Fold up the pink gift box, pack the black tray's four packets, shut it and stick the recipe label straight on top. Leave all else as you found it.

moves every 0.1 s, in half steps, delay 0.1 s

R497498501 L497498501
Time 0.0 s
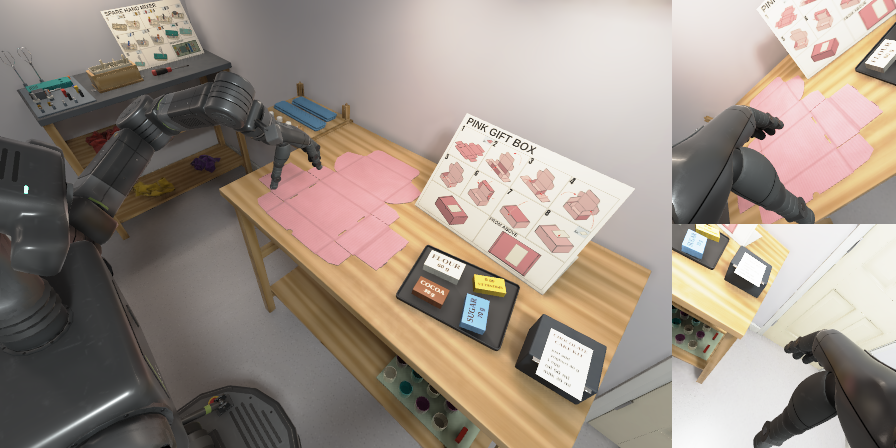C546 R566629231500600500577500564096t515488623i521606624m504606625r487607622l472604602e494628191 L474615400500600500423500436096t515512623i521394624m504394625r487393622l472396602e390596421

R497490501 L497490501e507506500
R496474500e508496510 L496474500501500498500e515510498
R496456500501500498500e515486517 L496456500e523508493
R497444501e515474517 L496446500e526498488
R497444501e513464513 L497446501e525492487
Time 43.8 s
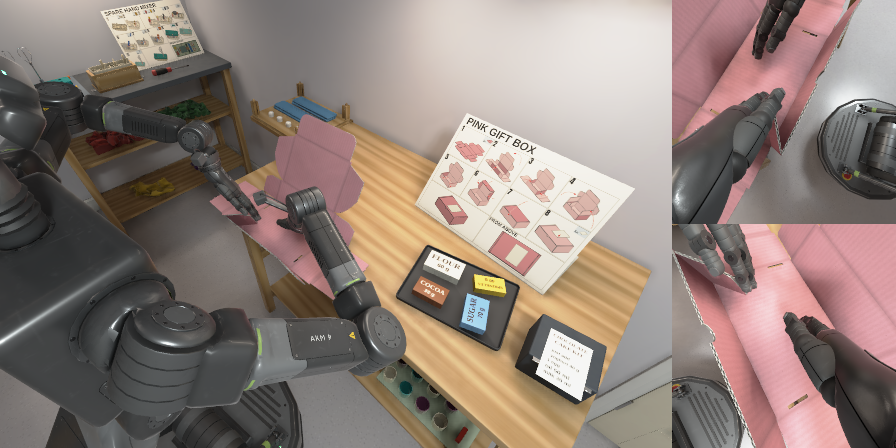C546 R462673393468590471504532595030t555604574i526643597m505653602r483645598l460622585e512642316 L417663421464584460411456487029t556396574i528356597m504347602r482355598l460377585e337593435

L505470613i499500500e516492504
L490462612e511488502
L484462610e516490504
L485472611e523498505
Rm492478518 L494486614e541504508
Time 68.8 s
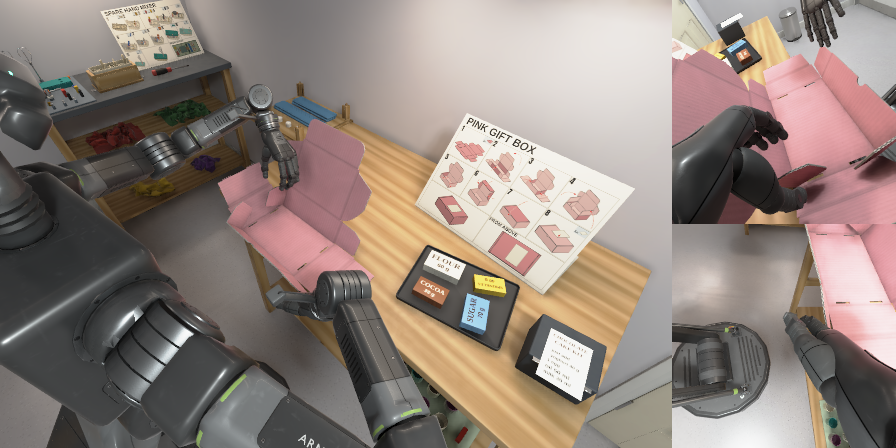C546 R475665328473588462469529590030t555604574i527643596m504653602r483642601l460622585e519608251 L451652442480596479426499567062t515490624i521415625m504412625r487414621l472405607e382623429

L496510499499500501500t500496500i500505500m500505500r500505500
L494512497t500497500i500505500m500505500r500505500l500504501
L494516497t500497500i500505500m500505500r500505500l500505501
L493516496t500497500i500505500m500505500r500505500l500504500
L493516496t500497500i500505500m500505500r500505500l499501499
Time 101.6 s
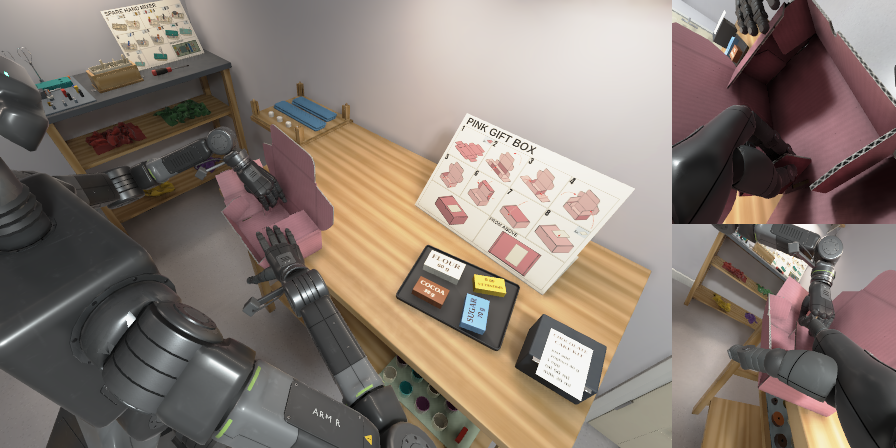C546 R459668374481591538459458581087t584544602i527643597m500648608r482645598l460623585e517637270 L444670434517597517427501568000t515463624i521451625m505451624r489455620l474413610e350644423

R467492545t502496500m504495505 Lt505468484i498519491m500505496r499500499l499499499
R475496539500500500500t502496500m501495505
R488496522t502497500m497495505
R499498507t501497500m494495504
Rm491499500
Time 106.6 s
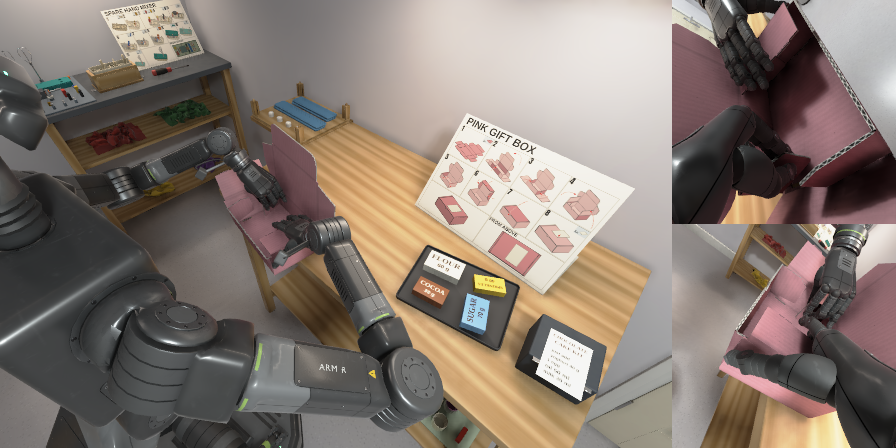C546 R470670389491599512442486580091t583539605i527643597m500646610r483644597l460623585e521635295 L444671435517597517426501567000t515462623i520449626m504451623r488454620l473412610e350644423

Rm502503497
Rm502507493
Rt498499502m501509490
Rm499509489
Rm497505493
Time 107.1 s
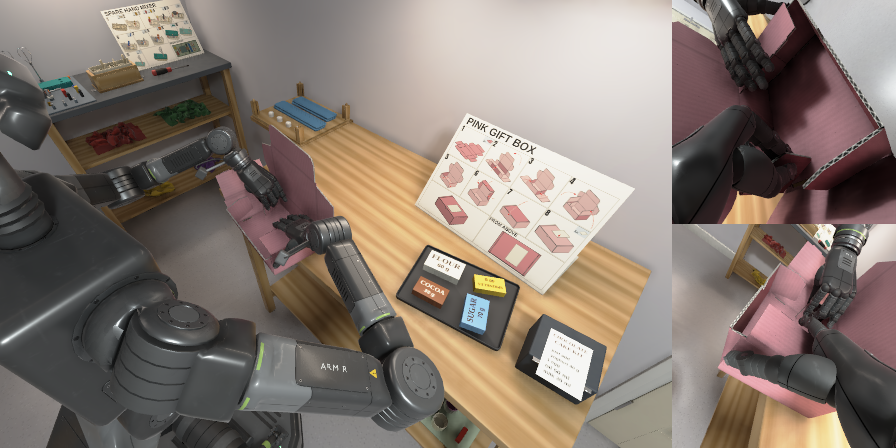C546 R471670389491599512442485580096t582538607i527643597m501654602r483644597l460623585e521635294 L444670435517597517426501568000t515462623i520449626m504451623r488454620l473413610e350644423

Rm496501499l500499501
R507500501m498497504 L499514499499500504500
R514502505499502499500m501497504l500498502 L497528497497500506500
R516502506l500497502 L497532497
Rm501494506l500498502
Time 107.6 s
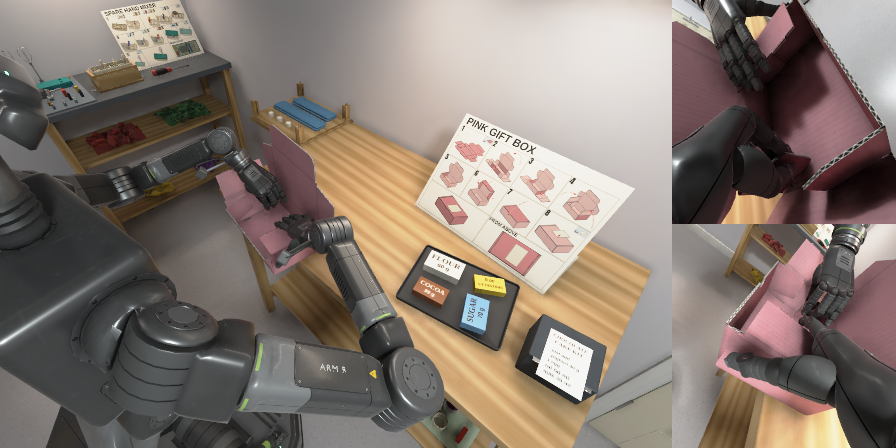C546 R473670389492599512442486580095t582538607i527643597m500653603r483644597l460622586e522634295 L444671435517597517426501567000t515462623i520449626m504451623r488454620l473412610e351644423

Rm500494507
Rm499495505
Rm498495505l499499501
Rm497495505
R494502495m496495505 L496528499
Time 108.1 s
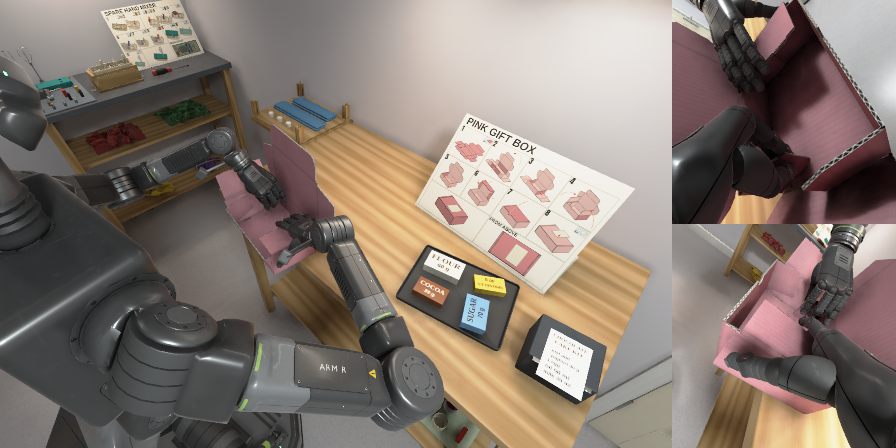C546 R473670390492599512442486580094t582538607i527643597m500649607r483644597l460621587e522634295 L444671435517597517426501567000t515462623i520449626m504451623r488454620l473412610e351644423

R479502484500502503500m496495505l500501500 L497526500
R466504475m497494506l500502499 L497524500
R459502471503502503500m503495505
R458502472503504503500m508497503l500501498
R461504478504504504500m511502499l500502498
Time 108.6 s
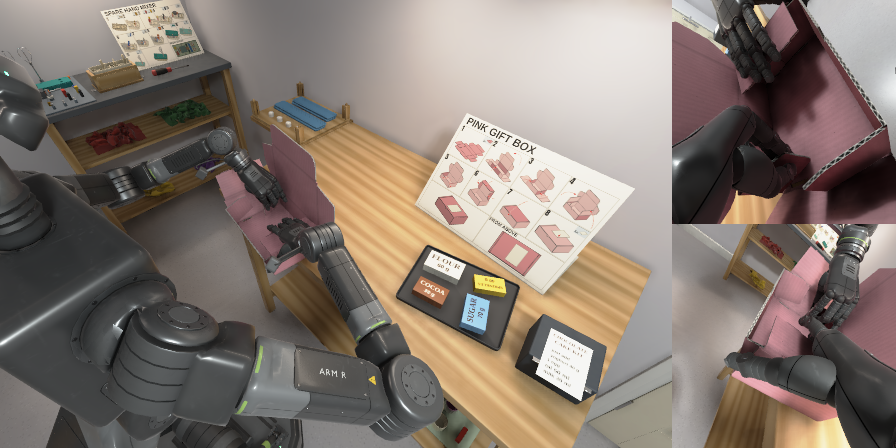C546 R465670384491599514444483581091t582538607i527643597m498644612r483644597l460623586e521636291 L444671435516597517426501568000t515462623i520449626m504451623r488454620l473412610e351644423

R467506486510508507500m512507493l500503497
R474510495516512509500m509509490
R479510502520516510500m502509489l500501499
R480512507520516510500m494505494l500498502
R482512508520516510500m493502498
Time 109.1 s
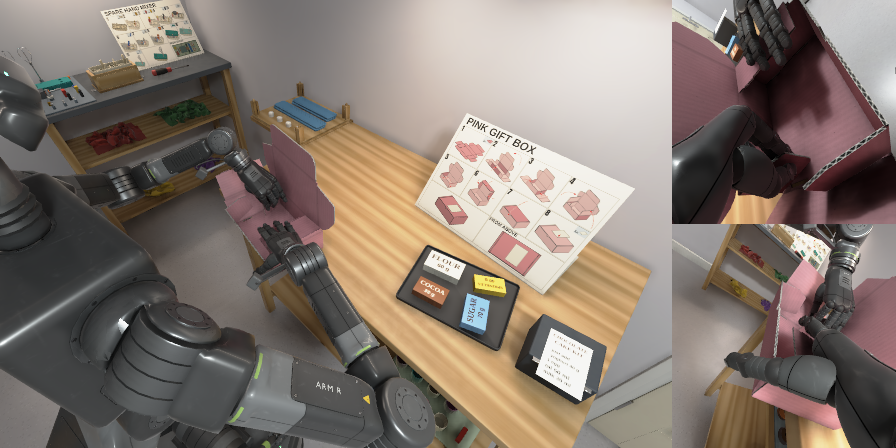C546 R458673383486595528455468583095t582538607i527643597m507653603r483644597l460624584e516642283 L444671435516597517426501568000t515462623i520449626m504451623r488454620l473412610e351644423

R481510509522516512500m497501498
R488510510517514511500m500502497
R499508513513510506500m501503496
R512506516m501505494
R521504519
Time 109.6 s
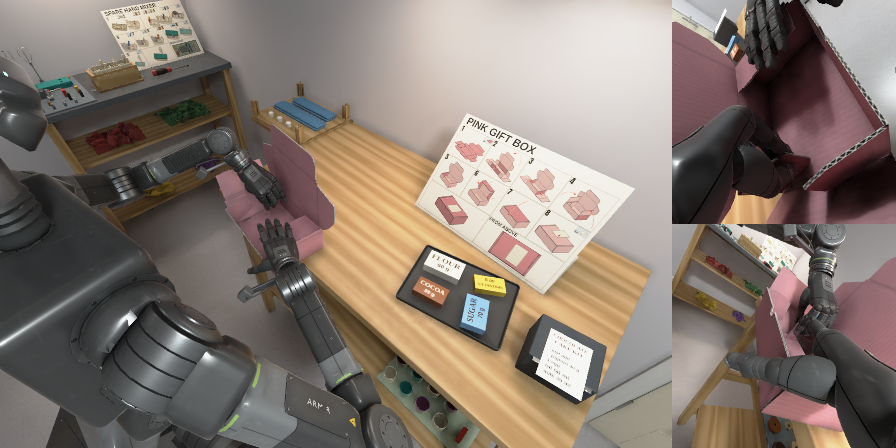C546 R456675386483589542466455582096t582538607i527643597m504654602r483644597l460623585e510649278 L444671435516597517426501568000t515462623i520449626m504451623r488454620l473412610e351644423

R525504520
R525502520m500500499
R519500515t497500502m500499501
R512500511t494499504m500498503
hold
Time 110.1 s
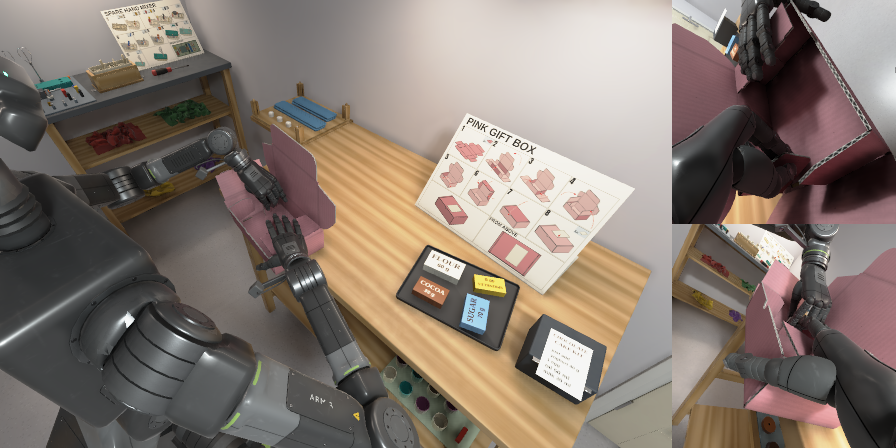C546 R461675389483589542466455582096t580536608i527643597m504655600r483644597l460623585e513647280 L444671435516597517426501567000t515462623i520449626m504451623r488454620l473413610e351644423

Rm500498502
Rm500500499
Rm500500499 L497524497
R502504504t498502501m501500500 L497522497
R503506506499500501500m500499501 L499518499
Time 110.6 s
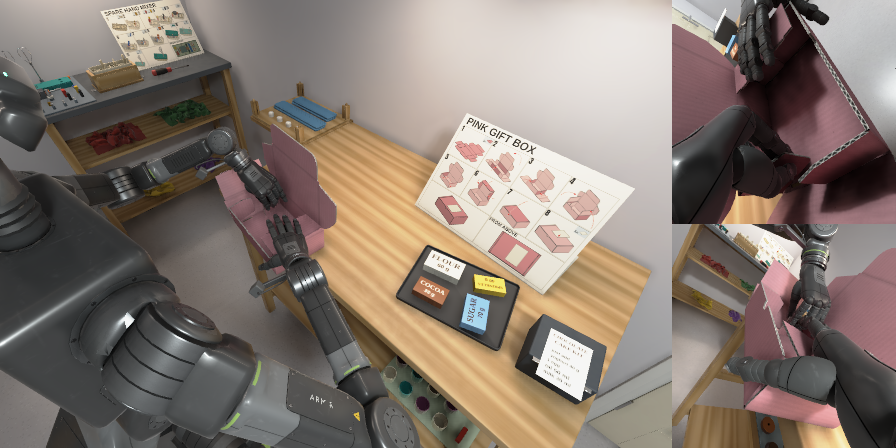C546 R461675389483589542466454582096t578535610i527643597m504654601r483644597l460623585e513647280 L444671435516597517426501567000t515462623i520449626m504451623r488454620l473413610e351644423

R512508514499496501500 L502518504497496506500
R522508520499492501500 L508518510497492503500
R528508526497490500500l501500501 L509518514497490503500
R530508527497492500500l501499502 L512518516497490503500
R530508527497492500500l501498503 L512518516499490504500
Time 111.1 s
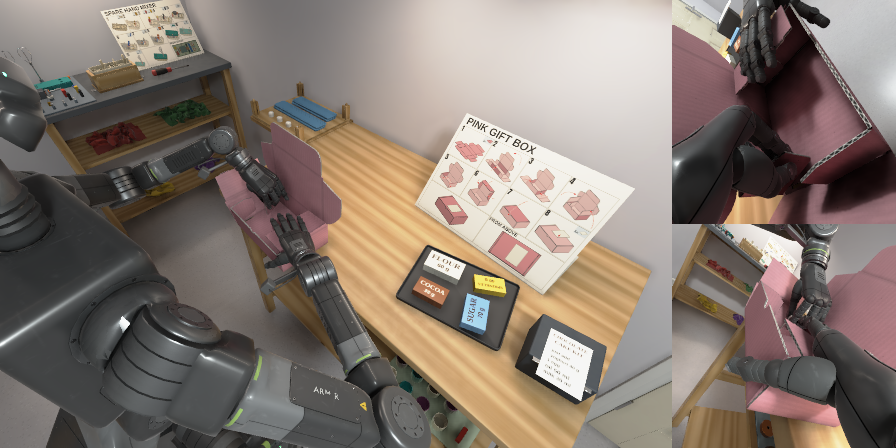C546 R465676393480589541461454580096t578535610i527643597m504653602r483644597l460624584e517641284 L445671437514598517422500562000t516462623i520449626m504451623r488455620l473413610e352643423

R528508526497492500500l500499500 L513518515499492501500
R521512519499494499500l498503496 L509518511499494501500
R512516511 L505520507
R504520504
R502518504l500499501
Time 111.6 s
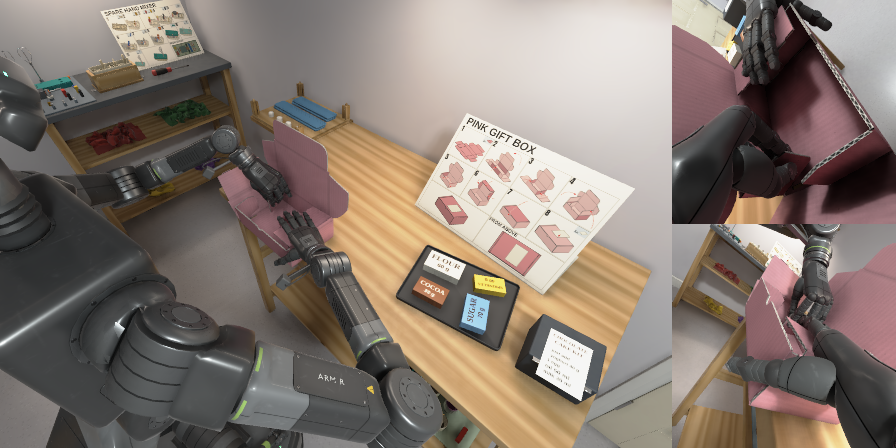C546 R469677396479589541457454578096t578536610i527643597m504653602r483645597l460627580e520637287 L447671439514597518419501559000t516462623i520449626m504451623r488455619l473413610e353643423

Rr500499502l499499501
Rl499501499 L501522501
R503516503496500502500r500501500l498503496
Rl498503496
Rl500500499
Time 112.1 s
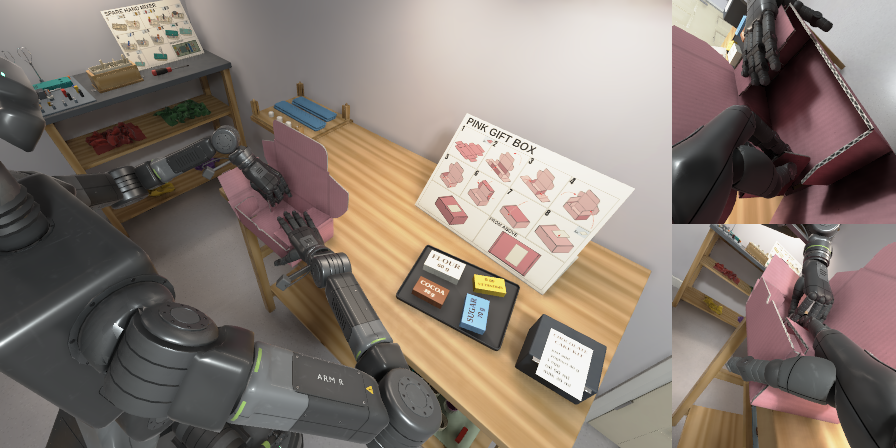C546 R469677396479589541457454578096t578536610i527643597m504653602r483646596l458628579e520637287 L447671439514597518419501559000t516462623i520449626m504451623r488455619l473413610e353644423

hold
R502514504r501493508l504495507
Rr501491510l505498504
Rr501493507l504498504
Rt498502501r501498502l499493508
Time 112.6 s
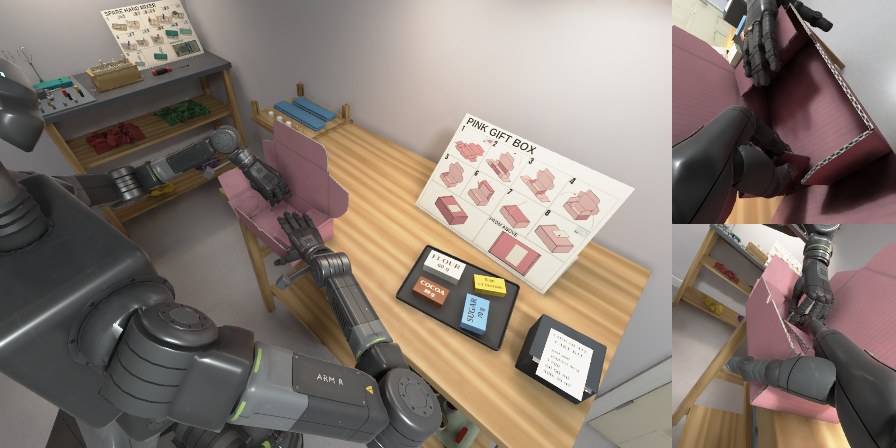C546 R469678396479589541457454578096t578536610i527643597m504653602r483640603l463625583e520637287 L447671439514597518419501559000t516462623i520449626m504451623r488455619l473413610e353644423

Rt497502501r500501499l493490510
Rt497501502l493489509
Rt499501501r501497503l494489509
Rr501496504l494488508
Rl494488507
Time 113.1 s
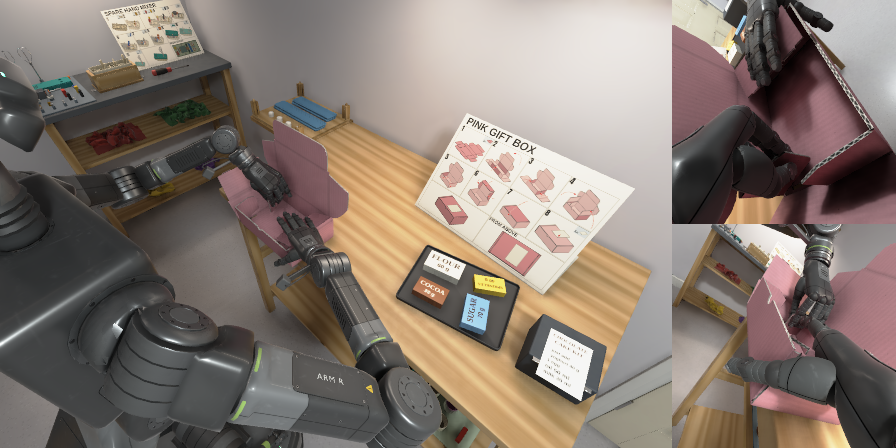C546 R469678396479589541457454578096t579534610i527643597m504653602r484639605l456613595e520637288 L447671439514597518419501559000t516462623i520449626m504451623r488455619l473413610e353644423

Rl495487507
Rl495487506
Rl496487506
Rl497486505
hold
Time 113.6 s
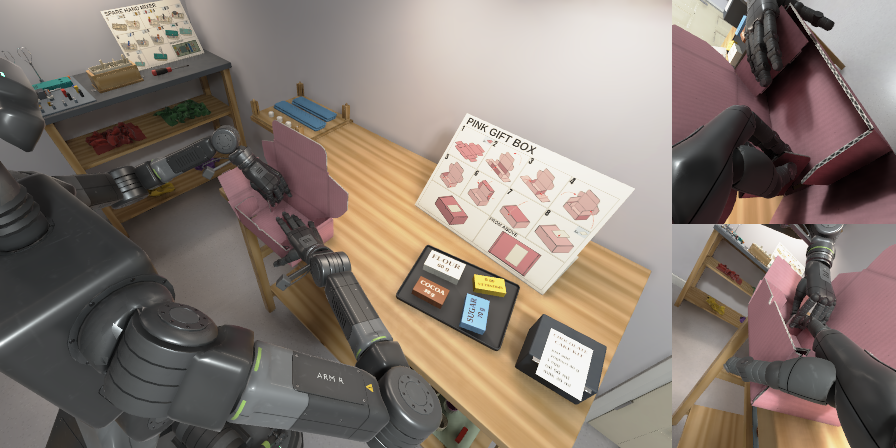C546 R468677396479589540455454577096t579534610i527643597m504653602r484637606l450598602e520637288 L447671439514597518419501559000t516462623i520449626m504451623r488455619l473413610e354644423

hold
hold
hold
hold
hold
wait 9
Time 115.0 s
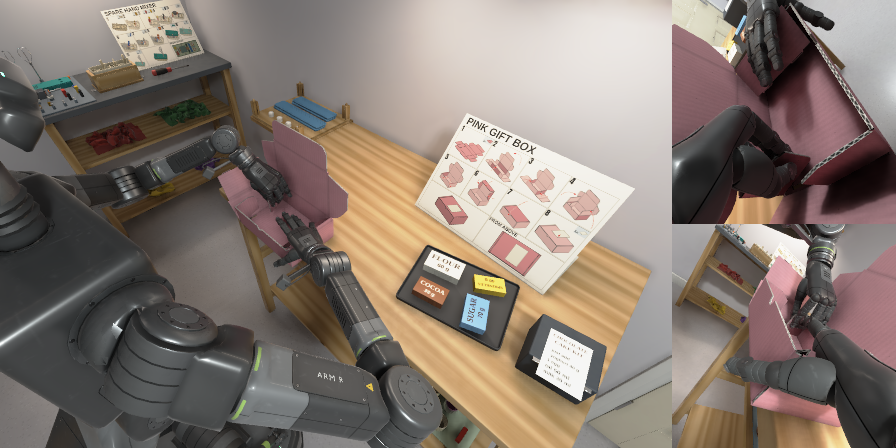C546 R468677396479589540455455577096t579534610i527643597m504653602r484637606l449594603e520637288 L447671439514597518419501559000t516462623i520449626m504451623r488455619l473413610e354644423

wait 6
R507512504498502496500 L499524501
R507508504501500487500 L499526501
R507504504501500482500
R506502505501498482500l501496501
R505500507502496480500l502495502
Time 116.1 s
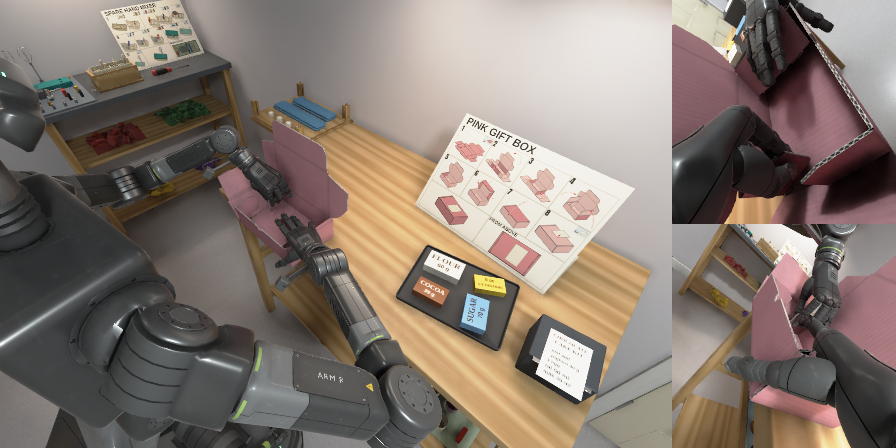C546 R469678396489591541449460576096t579536610i527643597m504653602r484637606l449592604e520637289 L447671439514597518419501559000t516462623i520449626m504451623r488455619l473413610e353644423

R505498507502496480500l503494502
R505496507500496479500l503495502
R505496507502496477500l502496501
R503496508502494477500t498501501l502496501
R502496507502494480500l504494502 L500526500
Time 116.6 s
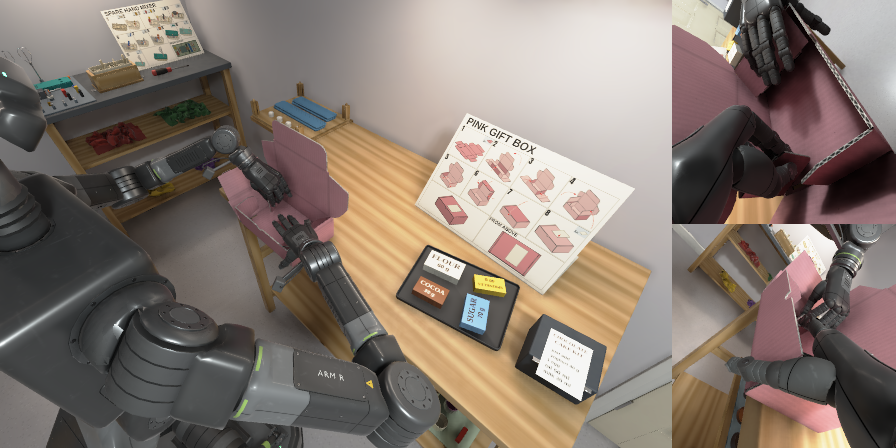C546 R471676396504590543438468572096t578535610i527643597m504653602r484637606l453585606e520638290 L447671439514597518419501559000t516462623i520449626m504452623r488455619l473413610e353644423

R502496507501496487500l504494502
Rt498502501l503495501
Rl502495500
Rl502495500
Rl502495501
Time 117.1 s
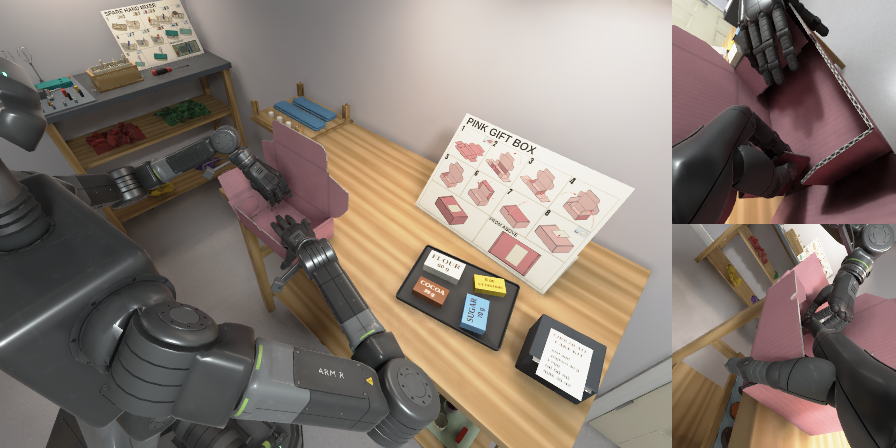C546 R471676397508589544435471570096t578535610i527643597m504653602r484637606l457579608e520638291 L447671439514597518419501559000t516462623i520449626m504452623r488455619l473413610e353644423

Rl503495501
R503500506497502500500l503494501
Rl503494500
hold
hold
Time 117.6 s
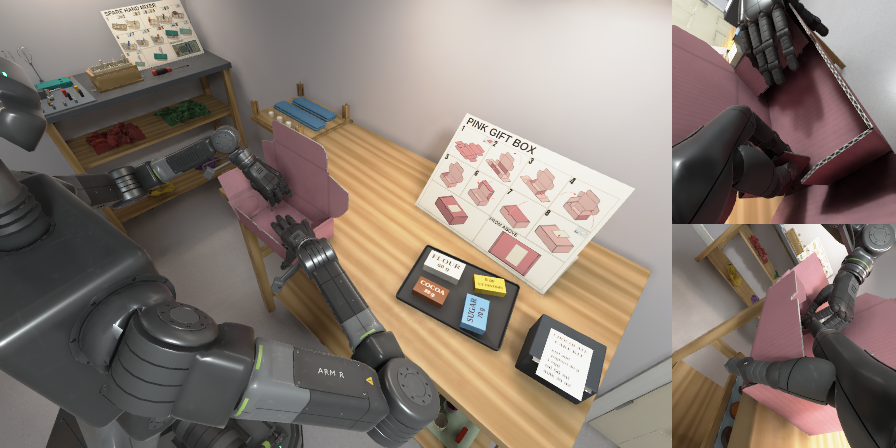C546 R471676397508590544435471571096t578534610i527643597m504653602r484637606l459576608e520637291 L447671439514597518419501559000t516462623i520449626m504452623r488455619l473413610e353644423

hold
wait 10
Rl502497500
Rl505492501
hold
Rl503493501
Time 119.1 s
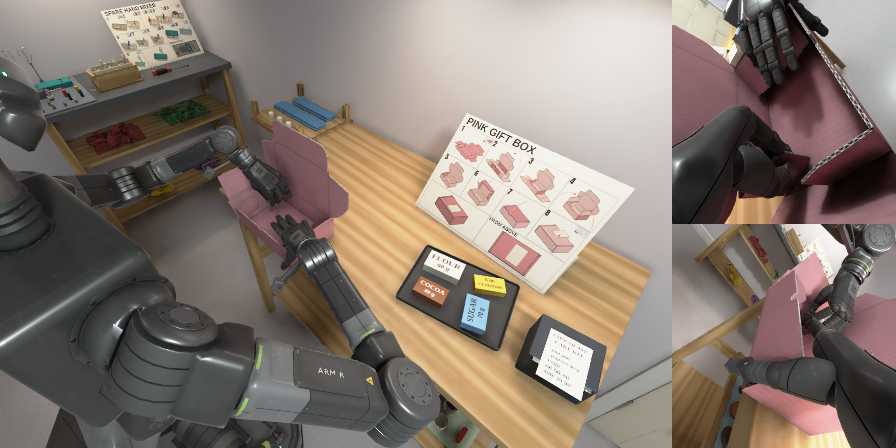C546 R471676397508590544435471571096t578534610i527643597m504653602r484637606l461573609e520637291 L447671439514597518419501559000t516462623i520449626m504452623r488455619l473413610e353644423

Rl501495500
Rl500496500
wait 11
Rr501493506l504490500
Rr502487510
Rr501487509l503492500
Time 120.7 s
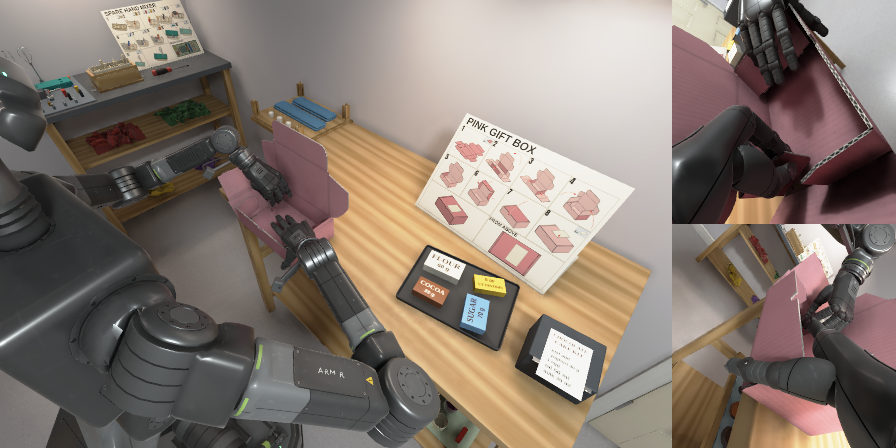C546 R471676397508590544435472570096t578534610i527643597m504653602r485633610l461570610e520637291 L447671439514597518419501559000t516462623i520449626m504452623r488455619l473413610e353644423

Rr499486508l501495500
Rt497503501r496485507
Rr495485506
Rr497485505
Rr500485504
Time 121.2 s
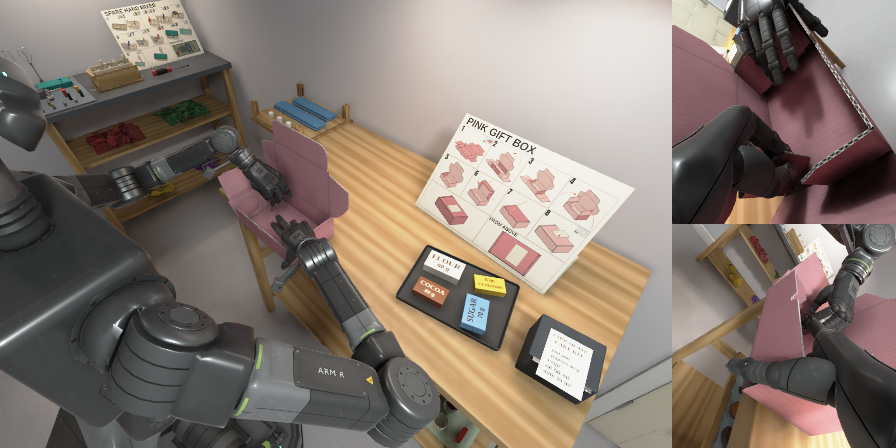C546 R471676397508590544435472570096t577535611i527643597m504653602r481609623l462567610e520637291 L447671439514597518419501559000t516462623i520449626m504452623r488455619l473413610e353644423

Rr502485503l501496499
Rr502485502
Rr502485501
R502500504r502485500
hold
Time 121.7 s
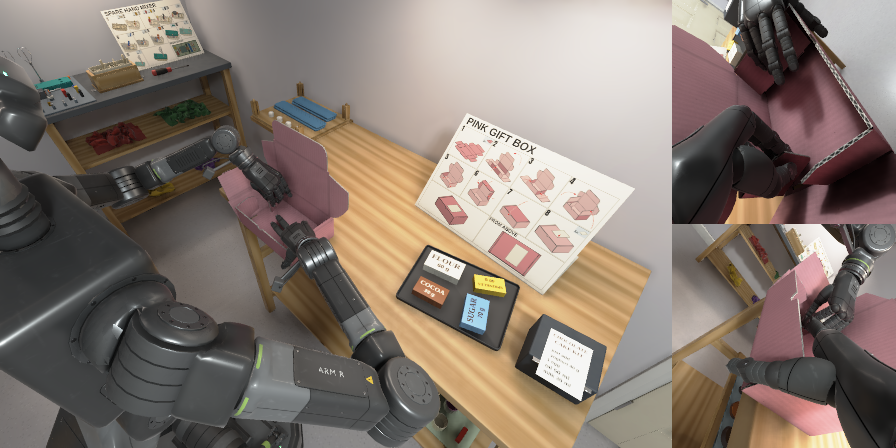C546 R471676397508590544435472570096t577535611i527643597m504653602r484584627l462567610e520637291 L447671439514597518419501559000t516462623i520449626m504452623r488455619l473413610e353644423

hold
L499526501
hold
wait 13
Rt494515497r503493498l503490499
Rt494516497r502485497l504488498
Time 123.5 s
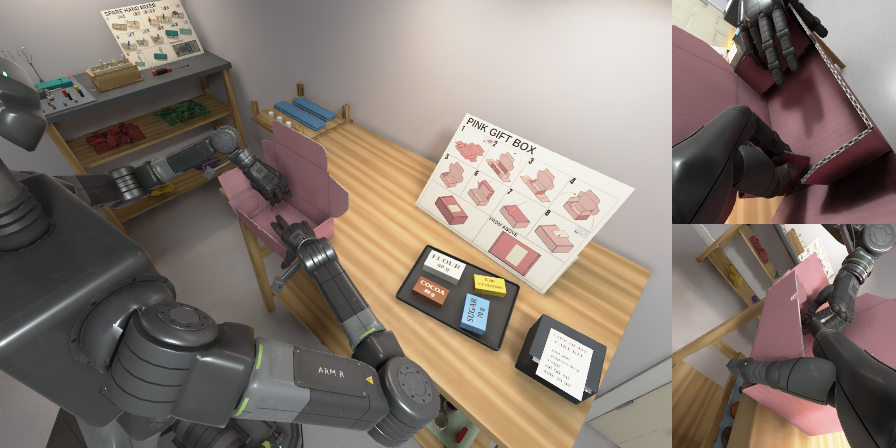C546 R471676397508590543435472570095t576538610i527643597m504653602r485575626l462566610e520637291 L447671439514597518419501559000t516462623i520449626m504452623r488455619l473413610e353644423

Rt495511498r501485497
Rt496502501r501486496
Rt497500502r501486495
Rt498502501r502486495l501495499
Rt498504500r502487494l501497499
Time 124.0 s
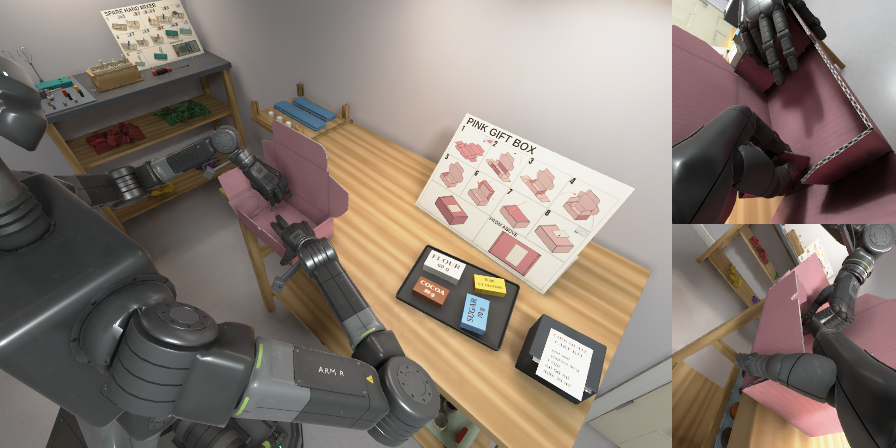C546 R471676397508590544435471570090t573543610i527643597m504653602r486560623l464559609e520637291 L447671439514597518419501559000t516462623i520449626m504452623r488455619l473413610e353644423

Rr502487494
hold
hold
hold
hold
R503500503
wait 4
Rt497507498m500488511r502487494l505490496
hold
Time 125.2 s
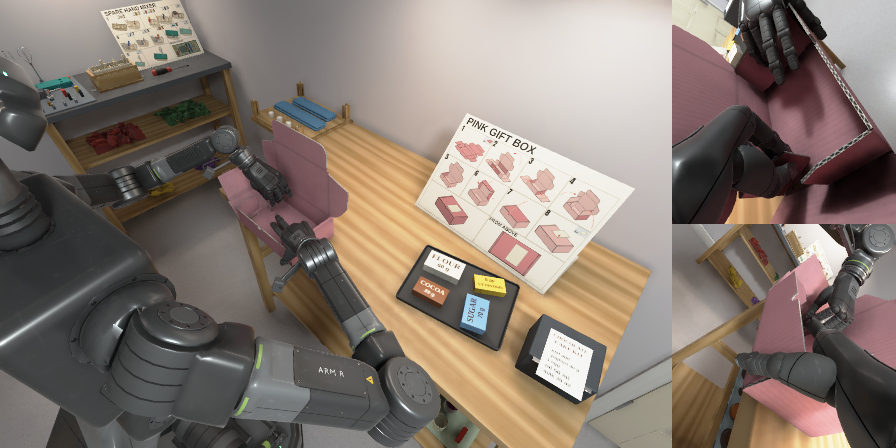C546 R471676397507589544434471570086t572546609i527643597m504650605r487559622l465557608e520637291 L447671439514597518419501559000t516462623i520449626m504452623r488455619l473413610e353644423

Rm499487511
Rt498502500m499486509l502492498
Rm498486509l502493498
Rt498501501m497485508
Rm499485506r502489495
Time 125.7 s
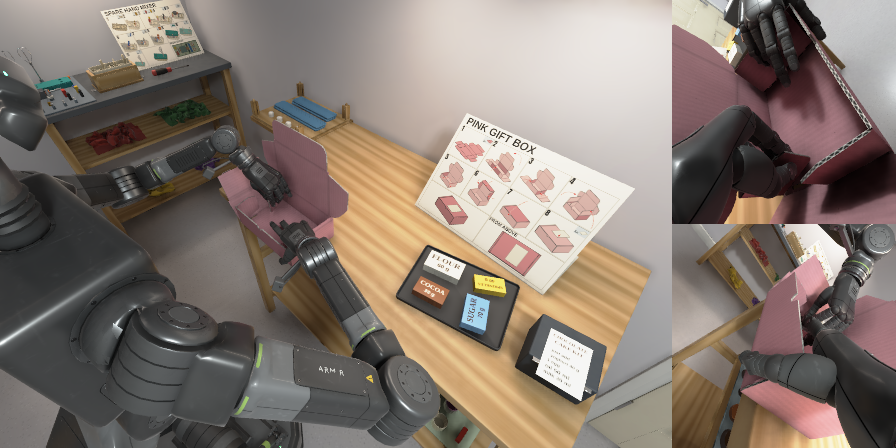C546 R470676397507589544434471569072t571548608i527643597m502626622r487556621l466554607e520637292 L447671439514597518419501559000t516462623i520449626m504452623r488455619l473413610e353644423

Rm500485506l502494498
Rm501485505
Rm500484504
Rm500484503
Rm500484502
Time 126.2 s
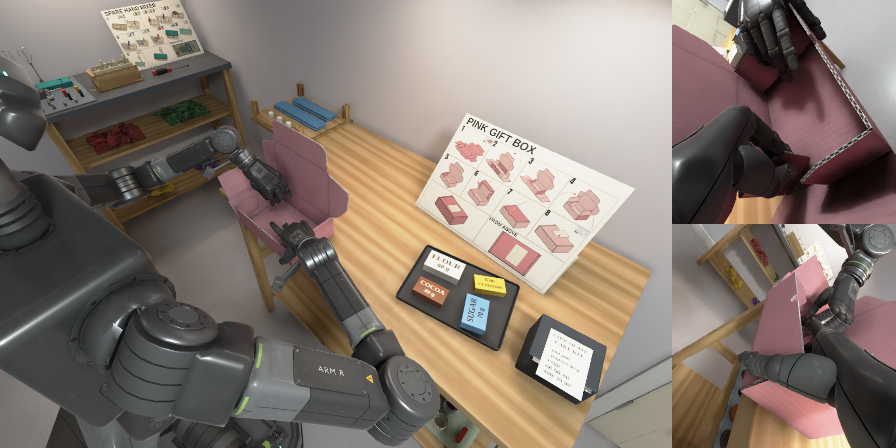C546 R470676397507589544434471569060t571547608i527643597m502601630r487555621l465554607e520637292 L447671439514597518419501559000t516462623i520449626m504452623r488455619l473413610e353644423

hold
hold
hold
hold
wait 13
Rt492516496m502496499r502487493l505490496
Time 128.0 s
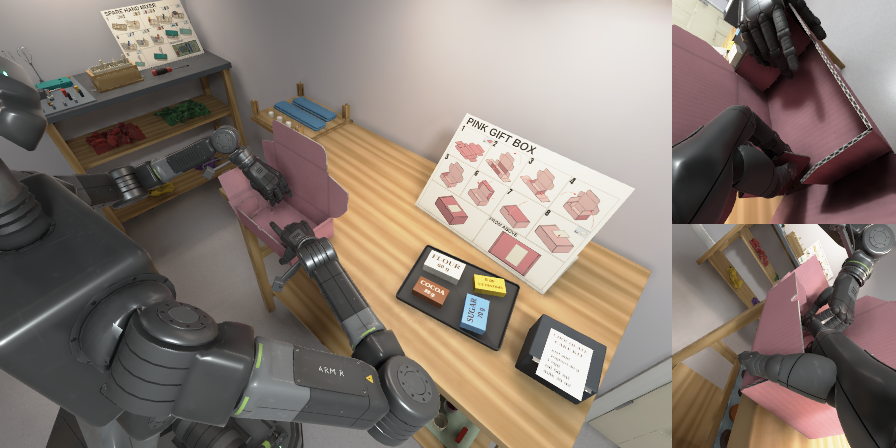C546 R470676397507589544434471569055t571547608i527643597m502590631r487555621l465554607e520637292 L447671439514597518419501559000t516462623i520449626m504452623r488455619l473413610e353644423

Rt491518495m501485499
Rt490518494m501485498
Rt490513495m500485497r501489494
Rt491509496m501485496
Rt493505498m501486495
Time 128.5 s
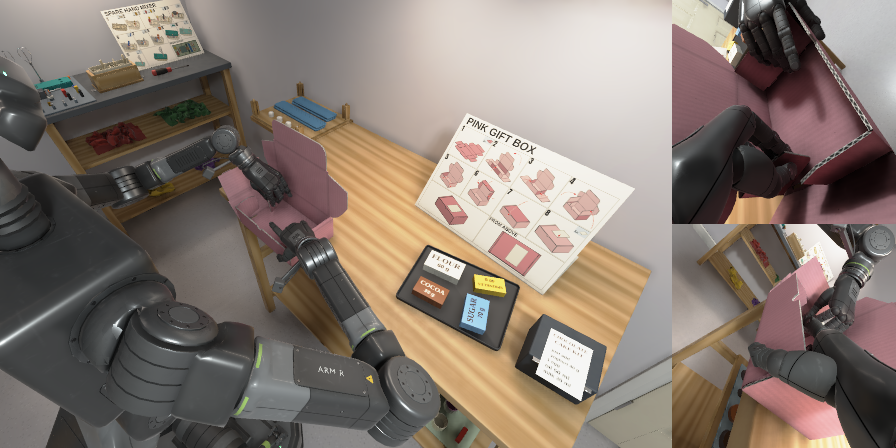C546 R470676397507589545433471569030t568561602i527643597m504569627r488554620l466553607e520637292 L447671439514597518419501559000t516462623i520449626m504452623r488455619l473413610e353644423

Rt495503499m501486495
Rt496502500m500487494
Rt496502501m500487493
hold
Rt502510493m501488492
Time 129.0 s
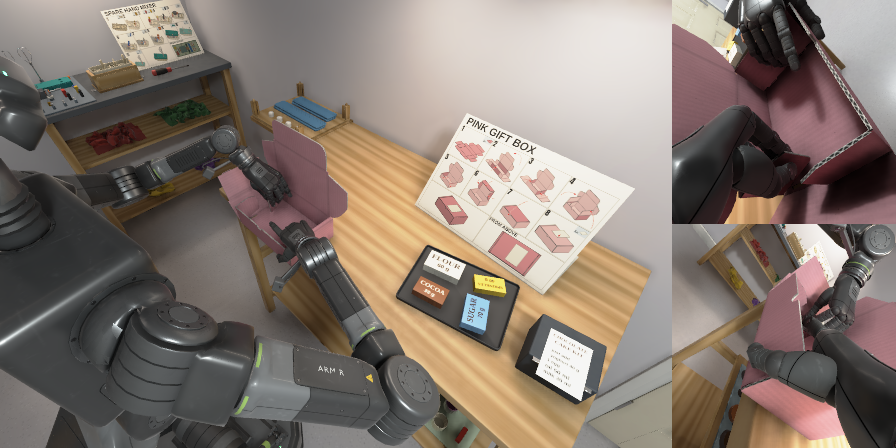C546 R470676397507589545434471569024t568559602i527643597m504552621r488552619l467552607e520637292 L447671439514597518419501559000t516462623i520449626m504451623r488455619l473413610e353644423

Rt503510493
Rt503507495r501491495
Rt503499499m501491494r501491495 L500528500
Rt506491502m501492495r501490494
Rt506490502
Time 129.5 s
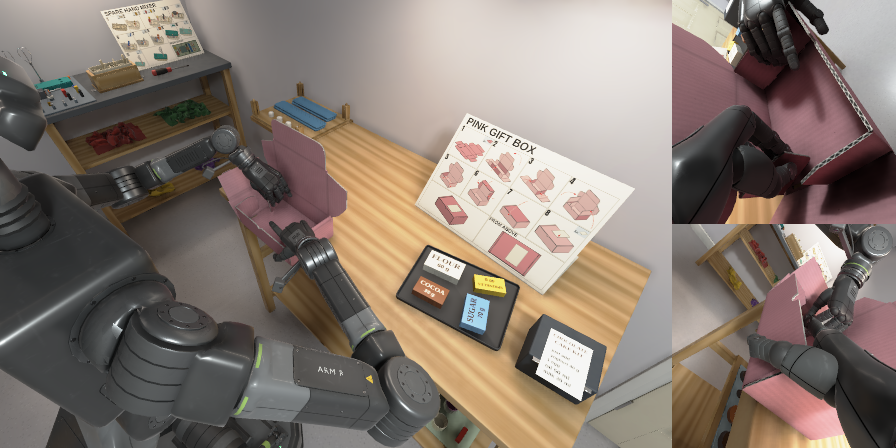C546 R470676397507589545434470569021t577560596i527643597m503550619r488550619l467551606e520637291 L447671439515597518419501559000t516462623i520449626m504452623r488455619l473413610e353644423

hold
hold
hold
R507502498497506497500
R510506498493506493500
R511512497490506491500
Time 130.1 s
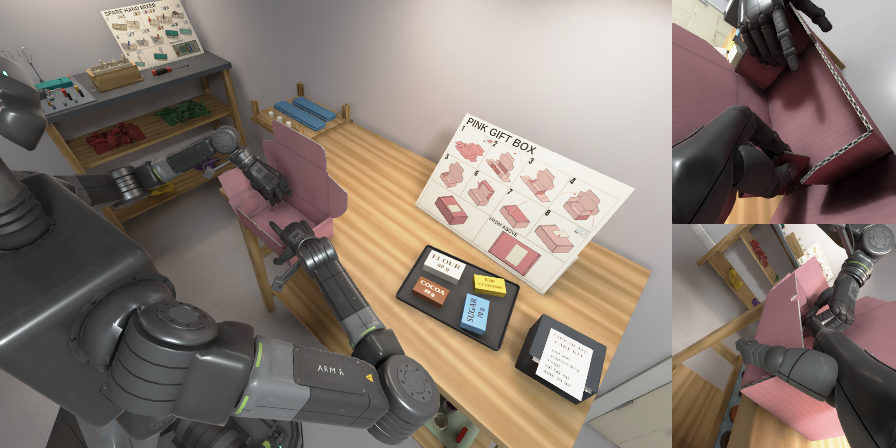C546 R470676397507590544434471569029t582553597i527643597m503549619r487549618l468550606e520637292 L447671439514597518419501559000t516462623i520449626m504451623r488455619l473413610e353644423

R513512495487506488500
R514514494485506487500
R514516494484506485500
R514516494485506484500
R515518492484506482500
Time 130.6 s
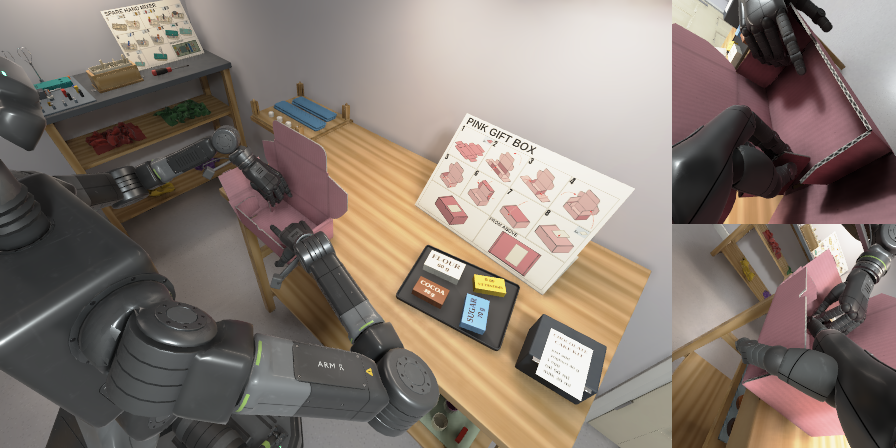C546 R471677396514592536432483571029t582552597i527643597m503549619r487549618l468549606e520636296 L447671439514597518419501559000t516462623i520449626m504451623r488455620l473413610e353644423

R515518492485508484500
R514518494488508489500
R513516495493508493500
R511516497
hold
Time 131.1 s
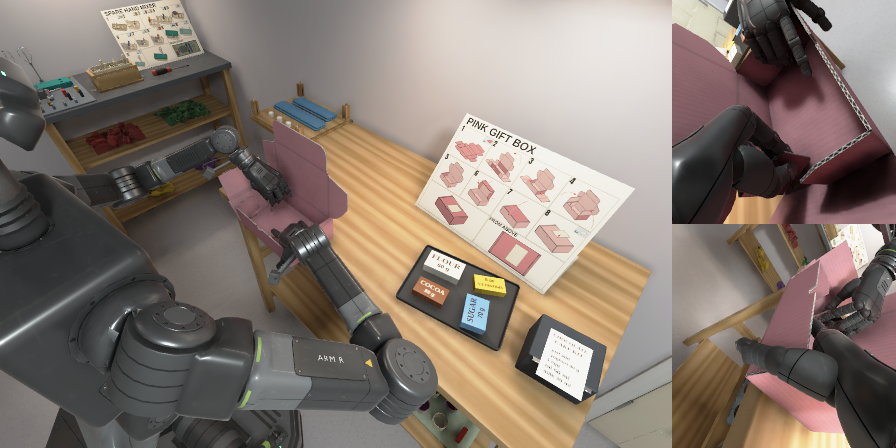C546 R472677395520593531431491571029t582552597i527643597m503549619r487549618l468549606e521636298 L447671439514597518419501559000t516462623i520449626m504451623r488455620l473413610e353644423

hold
R513520495490508491500
R515524492485508487500
R515526492487508488500
R514528494490508491500l503494497
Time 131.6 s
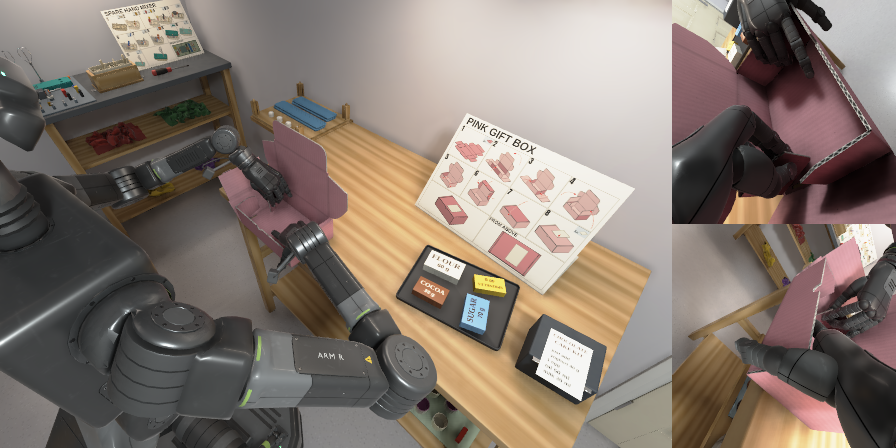C546 R472678395524593528430497571030t583552597i527643597m502550619r487549618l468549606e521635300 L447671439514597518419501559000t516462623i520449626m504451623r488455620l473413610e354644423

R514530494
R514532494
hold
R514532494493510493500
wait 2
R512534492489510498500
R511536491486510501500
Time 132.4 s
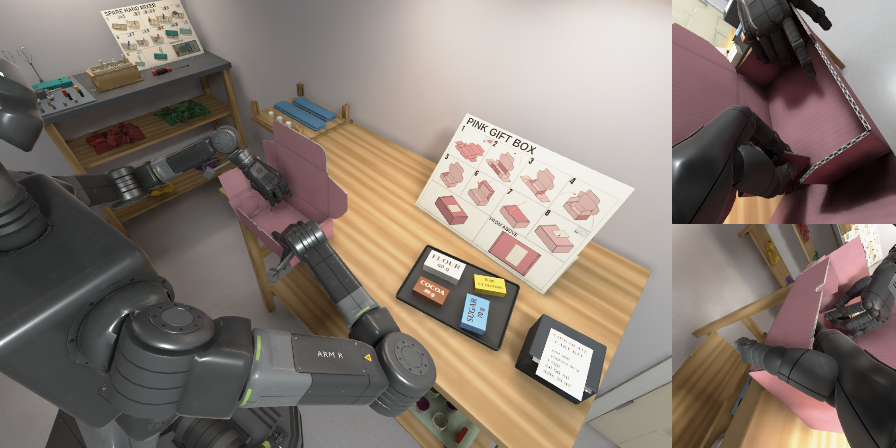C546 R473678394525593527430498571030t583552596i527643597m502550619r487549618l468549606e521635301 L447671439514597518419501559000t515462623i520449626m504451623r488455620l473413610e354644423

R509536490483510504500
R507538490482510505500
R507538490482508505500
R507538490483508506500e499502504
hold
